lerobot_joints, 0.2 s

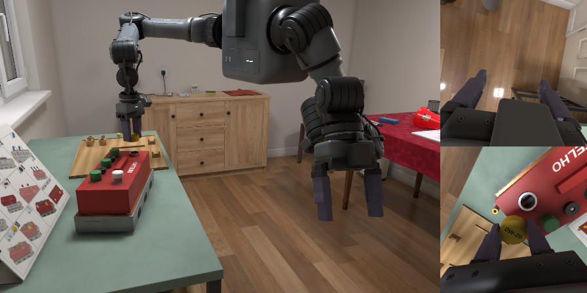R joints 97 43 -112 119 -72 -4 -143, 400 -204 183, 0 0 -100, 80 59 0, 44. L joints -26 18 41 134 46 -108 9, 221 595 227, 16 42 -90, 98 -19 9, 94. Torso joints 575. Base. Camera 666 942 511, -45 -84 -31, -88 47 1
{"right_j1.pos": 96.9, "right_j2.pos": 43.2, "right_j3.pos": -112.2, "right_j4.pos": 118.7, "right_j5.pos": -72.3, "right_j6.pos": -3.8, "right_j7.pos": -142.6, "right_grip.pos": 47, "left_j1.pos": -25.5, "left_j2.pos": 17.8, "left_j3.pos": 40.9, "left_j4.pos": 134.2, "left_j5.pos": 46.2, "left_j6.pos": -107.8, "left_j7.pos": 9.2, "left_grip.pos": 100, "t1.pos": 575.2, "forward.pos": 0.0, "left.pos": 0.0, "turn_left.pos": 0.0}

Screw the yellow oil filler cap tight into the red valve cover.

{"right_j1.pos": 98.5, "right_j2.pos": 36.1, "right_j3.pos": -114.8, "right_j4.pos": 116.3, "right_j5.pos": -69.4, "right_j6.pos": -2.3, "right_j7.pos": -143.9, "right_grip.pos": 40, "left_j1.pos": -25.5, "left_j2.pos": 17.5, "left_j3.pos": 40.9, "left_j4.pos": 134.1, "left_j5.pos": 46.3, "left_j6.pos": -107.5, "left_j7.pos": 8.9, "left_grip.pos": 100, "t1.pos": 576.5, "forward.pos": 0.2, "left.pos": 0.1, "turn_left.pos": 0.0}
